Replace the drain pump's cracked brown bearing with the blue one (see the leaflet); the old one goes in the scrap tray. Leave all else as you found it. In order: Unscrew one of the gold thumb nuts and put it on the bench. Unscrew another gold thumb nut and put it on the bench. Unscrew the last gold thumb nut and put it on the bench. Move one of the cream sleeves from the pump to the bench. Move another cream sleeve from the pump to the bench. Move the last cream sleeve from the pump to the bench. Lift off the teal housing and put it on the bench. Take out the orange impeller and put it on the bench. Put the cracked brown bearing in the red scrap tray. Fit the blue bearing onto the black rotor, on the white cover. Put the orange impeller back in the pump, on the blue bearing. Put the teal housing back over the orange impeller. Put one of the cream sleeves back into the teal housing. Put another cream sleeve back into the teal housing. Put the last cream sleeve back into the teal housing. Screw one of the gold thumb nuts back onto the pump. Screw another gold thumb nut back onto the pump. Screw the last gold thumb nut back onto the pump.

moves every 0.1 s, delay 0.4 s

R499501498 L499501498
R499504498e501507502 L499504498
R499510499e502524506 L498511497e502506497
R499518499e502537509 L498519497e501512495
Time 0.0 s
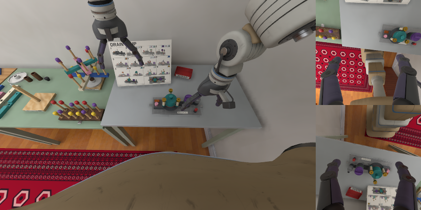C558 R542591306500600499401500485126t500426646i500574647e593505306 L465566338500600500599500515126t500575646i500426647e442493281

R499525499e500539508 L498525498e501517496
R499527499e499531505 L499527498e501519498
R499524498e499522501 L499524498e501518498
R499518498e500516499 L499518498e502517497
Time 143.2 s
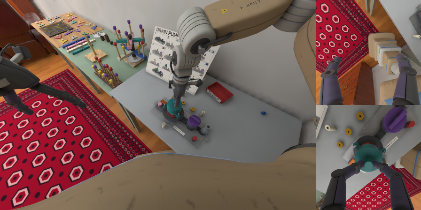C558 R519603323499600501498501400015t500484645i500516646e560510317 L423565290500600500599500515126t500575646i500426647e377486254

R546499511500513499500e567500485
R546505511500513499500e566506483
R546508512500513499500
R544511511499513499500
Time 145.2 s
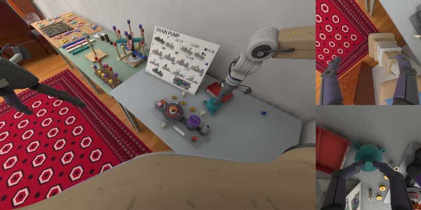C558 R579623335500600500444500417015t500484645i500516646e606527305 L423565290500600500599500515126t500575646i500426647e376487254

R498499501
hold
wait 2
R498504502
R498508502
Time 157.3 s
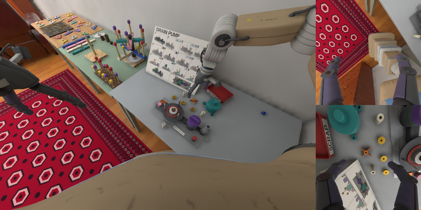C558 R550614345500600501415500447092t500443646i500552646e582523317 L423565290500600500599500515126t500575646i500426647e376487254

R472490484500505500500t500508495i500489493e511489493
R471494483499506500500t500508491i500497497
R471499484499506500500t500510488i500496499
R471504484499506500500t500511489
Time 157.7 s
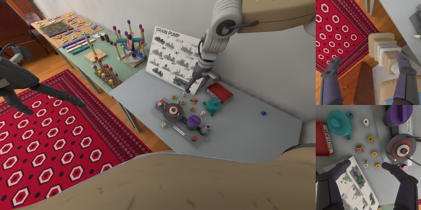C558 R542604340501600500412501452064t500452646i500534635e577513316 L423565290500600500599500515126t500575646i500426647e377487254

R471509484500506500500t500510493
R472513485500506500500t500507497
R475519488500505500500t500497504i500496499
R481523491499504500500t500502502i500486495
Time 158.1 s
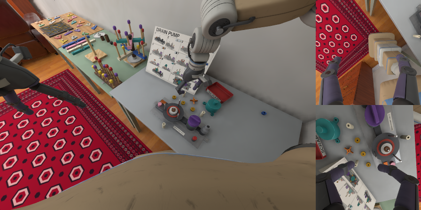C558 R530601331501600500409501460045t500465635i500527630e569512317 L423565290500600500599500515126t500575646i500426647e377486254

R489525496t500503499i500500501
R496525501
R499525503
R499525503
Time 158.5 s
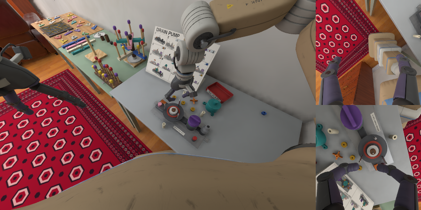C558 R520608324501600500406501467037t500470633i500523630e560517320 L423565290500600500599500515126t500575646i500426647e377486254

R499524503i500502500e522511502
R499524503e522512502
R498521502e523517502
R498519502e524516502
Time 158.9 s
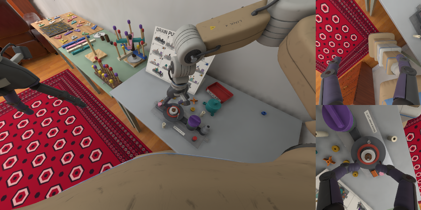C558 R519618323501600500405501469033t500474631i500524631e558525321 L423565290500600500599500515126t500575646i500426647e377486254

R499512503e524507501
hold
hold
hold
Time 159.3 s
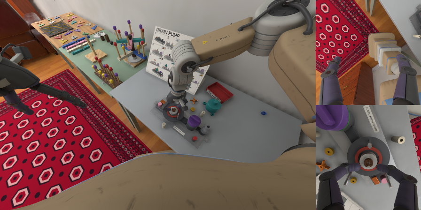C558 R519627323501600499405500468034t500475630i500525631e557531322 L423565290500600500599500515126t500575646i500426647e377486254

R498503503501500500500t500505500i500495500
R498504503
R498503502500500500500i500495500
Rt500503500i500495500
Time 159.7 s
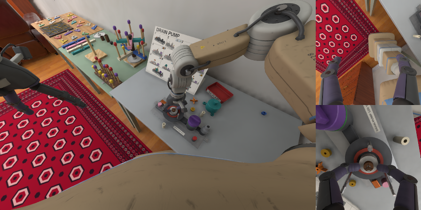C558 R519629323500600500405500468034t500475630i500525631e557532322 L423565290500600500599500515126t500575646i500426647e377486254

Ri500495500
R499502503t500502500i500495500
Rt500503500i500495500
Rt500501500i500498500
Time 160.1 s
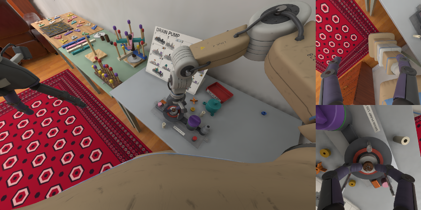C558 R519629323500600500405500469023t500480630i500520631e558532322 L423565290500600500599500515126t500575646i500426647e377486254

Rt500500499i500497498
Rt500502498i500494497
R499499503t500504497i500492495
R499494503i500493496
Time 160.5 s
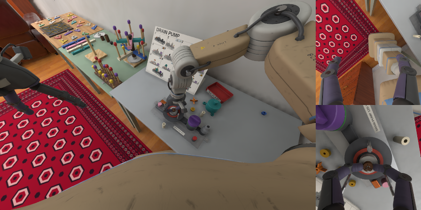C558 R519629323500600500405500469018t500482631i500516631e558532322 L423565290500600500599500515126t500575646i500426647e377486254

R499487503t500505498i500492496
R499481503i500492497
R498474503
R501471503500501500500
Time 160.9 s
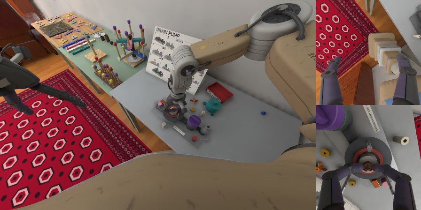C558 R519628323500600500405500469016t500482629i500515630e558531322 L423565290500600500599500515126t500575646i500426647e377486254

R515477506500507500500
R532487509499515499500
R543495513499520500500
R548502516500522500500e569500485
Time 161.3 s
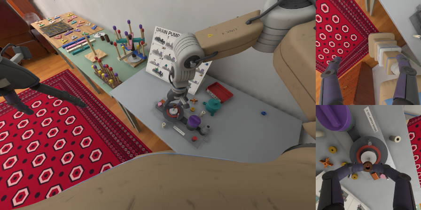C558 R519616323500600501405500469016t500482629i500515630e560524321 L423565290500600500599500515126t500575646i500426647e377486254

R548506517500522499500
R547507519499522499500
R546508521499522500500
R546509522500522500500
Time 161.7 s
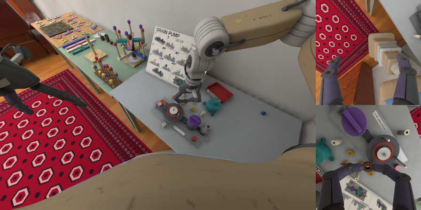C558 R537613327499600501400499496016t500482629i500515630e577522319 L423565290500600500599500515126t500575646i500426647e377486254

R545510523500522499500
R544511525500522499500
R543512527500522499500e532510481
R542513529501522499500e526508484
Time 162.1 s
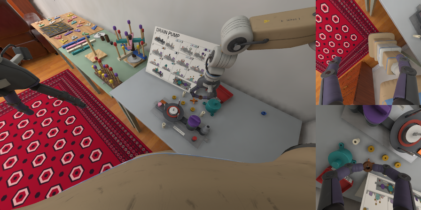C558 R557616335499600500404499529016t500482629i500515630e593525313 L423566290500600500599500515126t500575646i500426647e376487254

R541514531501522499500
R539514530501521499500
R538516531501521499500
R532517529501518499500
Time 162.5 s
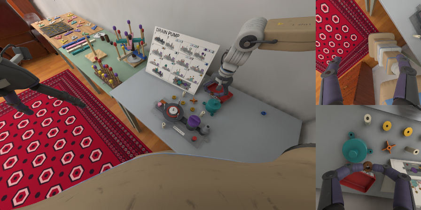C558 R577621346499600500419500559016t500482629i500514630e599528310 L423566290500600500599500515126t500575646i500426647e376487254

R522517522501513500500
R512515514501508500500
R505510508
hold
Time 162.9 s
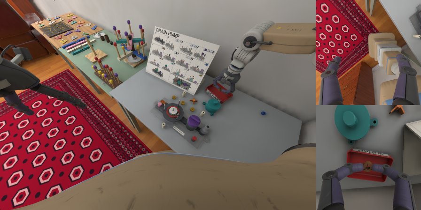C558 R593628358500600500441500581016t500482629i500514630e596534313 L423566290500600500599500515126t500575646i500426647e376487254

hold
hold
hold
hold
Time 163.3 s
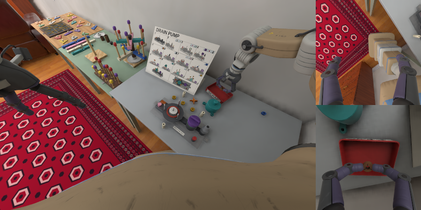C558 R597631362500600500447499585016t500482629i500514630e593538314 L423566290500600500599500515126t500575646i500426647e376487254

R497501500
R497501499
R497501499
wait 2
R498506501499501500500
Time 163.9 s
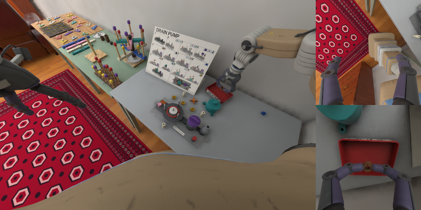C558 R597631362500600501447499585016t500482629i500514630e594538314 L423566290500600500599500515126t500575646i500426647e376487254

R498511502
R497516502
R498519501
R498518501
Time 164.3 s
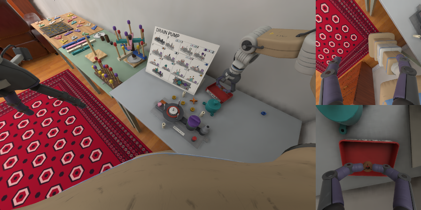C558 R597632362500600501447499585016t500482629i500514630e593538315 L423566290500600500599500515126t500575646i500426647e376487254

R498516500
R498512501
R498509501
R498505500
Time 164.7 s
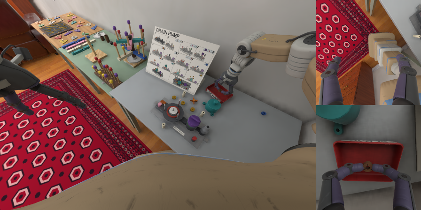C558 R597638362500600500448500585016t500482629i500514630e590543315 L423566290500600500599500515126t500575646i500426647e376487254

R498502500
hold
hold
R498501500499499500500t500502499i500496498
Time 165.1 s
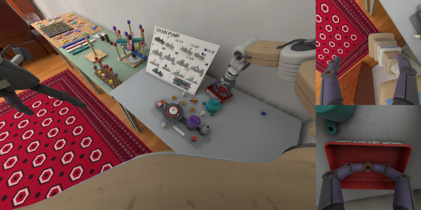C558 R597643362500600500448500585016t500482629i500514630e589546316 L423566290500600500599500515126t500575646i500426647e376487254

R498501500499498500500t500501500i500499500
Rt500498500i500502500
R498499501t500496500i500504500
R498491501t500493500i500508499
R498482500i500507500
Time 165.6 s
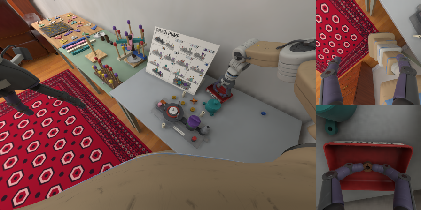C558 R597643362500600499447500585016t500482630i500515630e588546316 L423566290500600500599500515126t500575646i500426647e376487254

R501475497t500498500
R506473494t500501500i500502500
R517476487
R528482479e541485474
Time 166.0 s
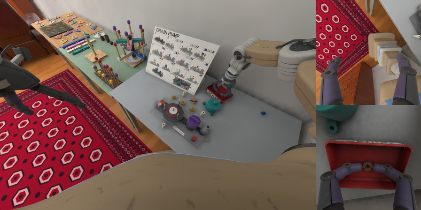C558 R597640362500600500446500584027t500477630i500520630e590543316 L423566290500600500599500515126t500575646i500426647e376487254

R535489475
R537493473499501500500
R536497473
R536501472499501500500
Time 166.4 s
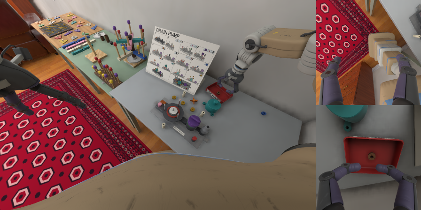C558 R603629358500600500446500584030t500476630i500523630e601534310 L423566290500600500599500515126t500575646i500426647e376487254

R534505474
R529509477499501500500
R520512483
R509513490e508516491
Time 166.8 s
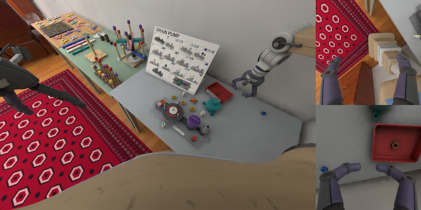C558 R620625347500600500447500585030t500476630i500523630e614532299 L423565290500600500599500515126t500575646i500426647e376487254

R502509496
hold
hold
hold
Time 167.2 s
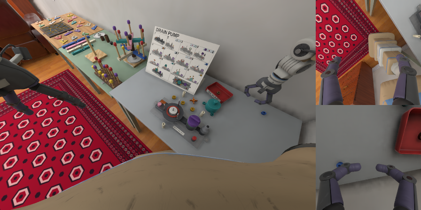C558 R632629339500600499447500585030t500476630i500523630e619535293 L423565290500600500599500515126t500575646i500426647e376487254

B500498495
B498492482
B496486469
B496484464
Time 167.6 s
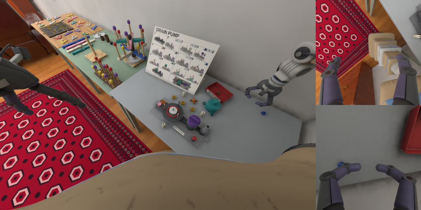C558 R633630338500600499447501585030t500476630i500523630e619536293 L423565290500600500599500515126t500575646i500426647e376487254

B498489474
hold
hold
hold
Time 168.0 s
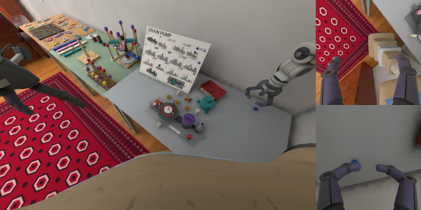C558 R633630338500600499447501585030t500476630i500523630e619536293 L423565290500600500599500515126t500575646i500426647e376486254

R495502498
hold
hold
hold
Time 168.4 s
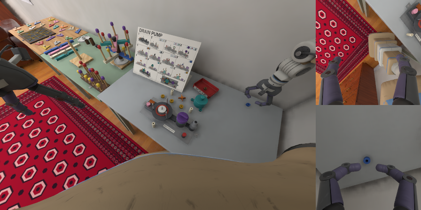C558 R633630338500600500447501585030t500476630i500523630e620535293 L422566290500600500599500515126t500575646i500426647e376487254

R495500500
hold
L497500504
R498504499t500498500i500502500 L497501502
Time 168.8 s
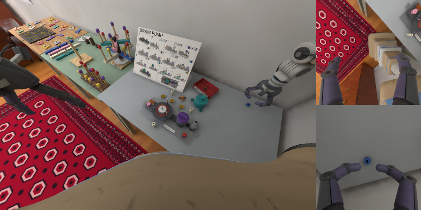C558 R632630338500600499447501585030t500476630i500523630e619536293 L423565290500600500599500515126t500575646i500426647e375487254

R501510500
R503518500
R503524500
R501525499
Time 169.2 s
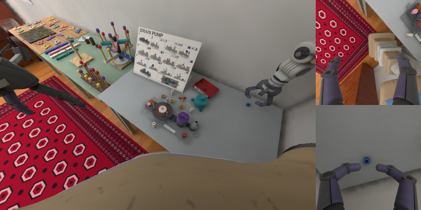C558 R633631338500600499447501585031t500476630i500524630e619536293 L423566290500600500599500515126t500575646i500426647e376487254

R498520499
R497514498
hold
R495502499
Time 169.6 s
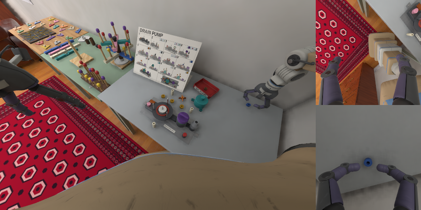C558 R636639339500600499447501585034t500475630i500525630e617540296 L422566290500600500599500515126t500575646i500426647e375487254

hold
hold
hold
hold
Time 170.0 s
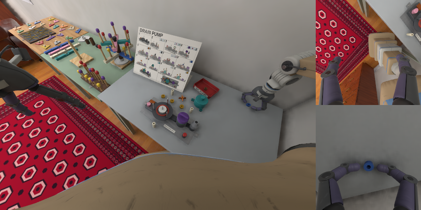C558 R636643339500600499447501585034t500475630i500525630e616542296 L422566290500600500599500515126t500575646i500426647e375487254

R497500498
hold
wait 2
R495502498501501500500t500506500i500495500
R495503497
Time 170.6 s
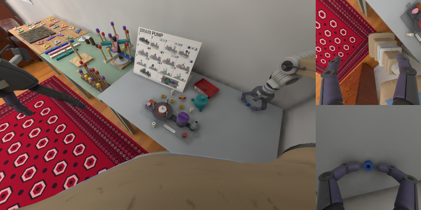C558 R636643339500600499447501585034t500475630i500525630e616542296 L422566290500600500599500515126t500575646i500426647e375487254

R495503497
Rt500502500i500495500
Rt500501500i500495500
Rt500497500
Ri500495500
